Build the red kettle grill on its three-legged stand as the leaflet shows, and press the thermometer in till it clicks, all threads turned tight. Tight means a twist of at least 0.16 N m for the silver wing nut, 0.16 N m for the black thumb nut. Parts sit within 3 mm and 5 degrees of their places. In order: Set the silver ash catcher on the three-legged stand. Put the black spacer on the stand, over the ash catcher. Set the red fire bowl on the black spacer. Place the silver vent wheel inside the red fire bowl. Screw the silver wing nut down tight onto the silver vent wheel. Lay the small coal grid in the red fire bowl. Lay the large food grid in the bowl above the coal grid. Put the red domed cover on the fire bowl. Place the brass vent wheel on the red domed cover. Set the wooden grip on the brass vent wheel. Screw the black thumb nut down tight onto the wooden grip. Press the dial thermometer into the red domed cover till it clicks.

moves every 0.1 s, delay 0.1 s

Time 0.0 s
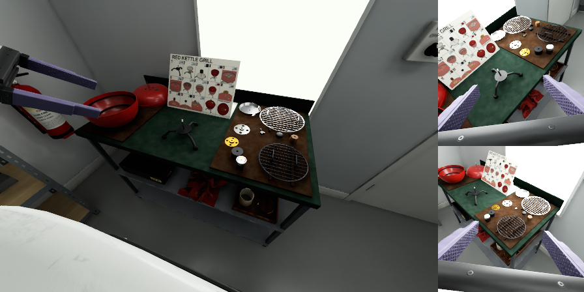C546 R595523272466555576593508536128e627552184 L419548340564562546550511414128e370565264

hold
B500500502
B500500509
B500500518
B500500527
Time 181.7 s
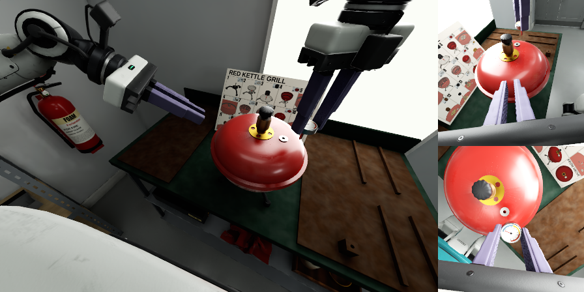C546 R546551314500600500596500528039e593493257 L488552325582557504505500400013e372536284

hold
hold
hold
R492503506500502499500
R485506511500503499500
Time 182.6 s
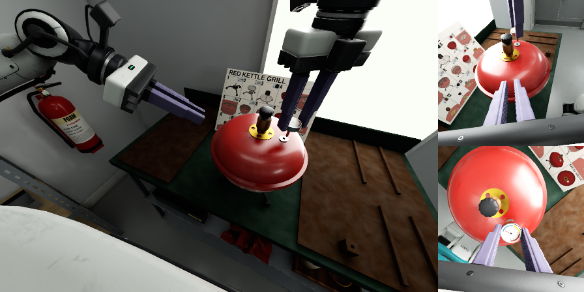C546 R539554319501600500597499524039e587494262 L488552325582557504505500400013e372536284

R500505500
R500506500
R500506500
R500504500
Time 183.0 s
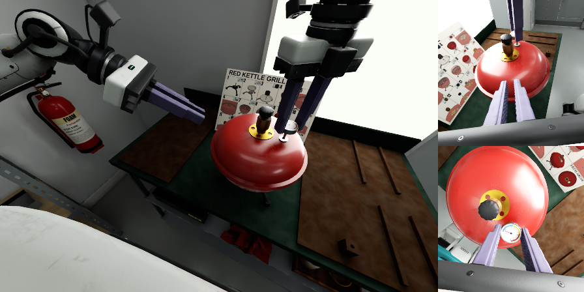C546 R539556319500600501597500523039e588494262 L488552325582557504505500400013e372536284

R500502500
hold
hold
R500504500
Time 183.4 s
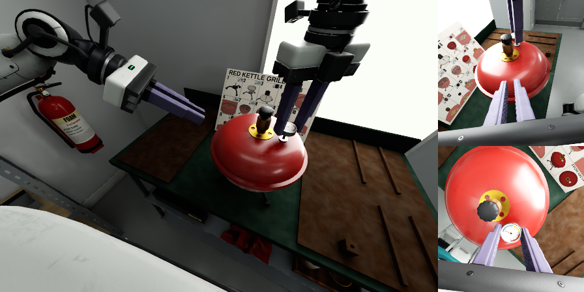C546 R539557319500600501597500523039e588495262 L488552325582557504505500400013e372536284

R501507499
R501508499
R500511500
R500513500
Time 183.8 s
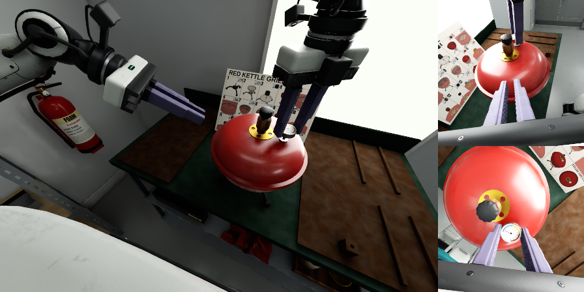C546 R539559319500600501597499523039e589496263 L488552325582557504505500400013e372536284

R500511500
R500512500
R500514500
R500516500
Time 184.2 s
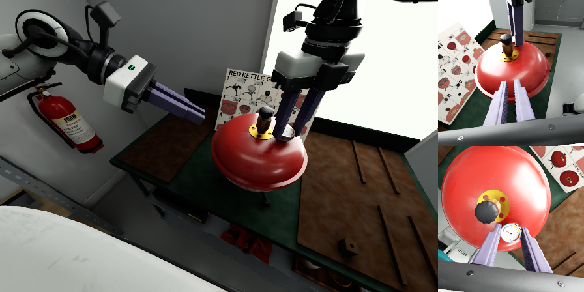C546 R540560319501600502597499523039e589496263 L488552325582557504505500400013e372536285

R500517500
R500519500
R499516501
hold
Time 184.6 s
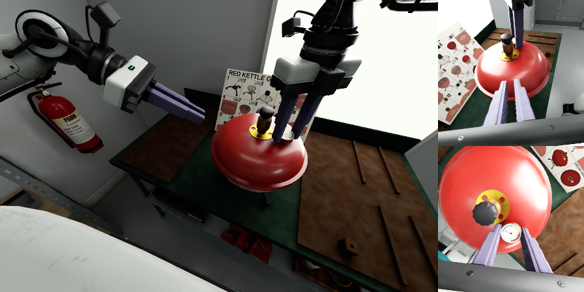C546 R540562319501600501597499523039e590497263 L488552325582557504505500400013e372536284

L500500501
R500511500
hold
hold
R499508500
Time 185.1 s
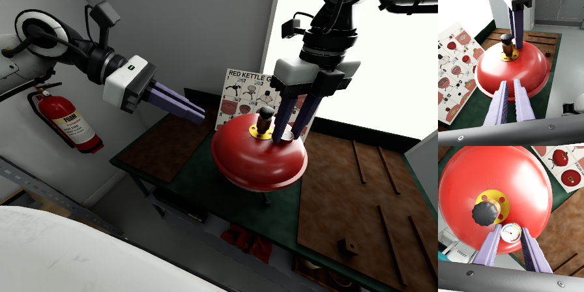C546 R540563319500600502597499523039e590497263 L488552325582557504505500400013e372536284

R499505500
R500503500
R500500500
Re498497499
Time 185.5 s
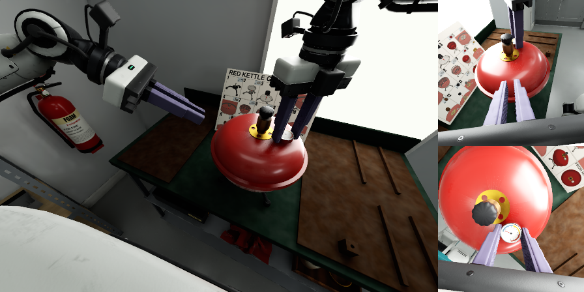C546 R539562319501600501597499523039e590497263 L488552325582557504505500400013e372536284

R500500500499500500515
hold
R500500499500500500500
hold
